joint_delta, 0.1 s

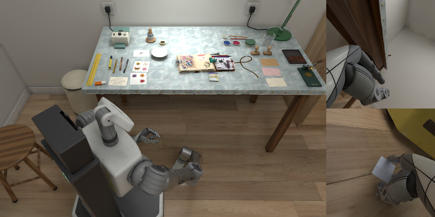R joints 42 12 -76 38 -102 72 34, 459 -85 8, 19 -2 -98, -98 5 -19, 17, tips 22 65 122, 28 150 111, 6 47 80, -11 44 71. L joints -20 31 -30 145 157 0 -68, 330 4 518, 26 -96 11, -85 -28 -44, 2, tips 16 -37 134, 17 -64 136, 7 -47 80, -11 -44 71. Torso joints 221. Camera -190 -584 1666, 46 48 -75, 71 -70 0

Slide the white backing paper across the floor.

R499512496531495497519498t500500500i501498502m500500500r500500499 L500500500500500500500501t500500500i500500500m500500500r500500500
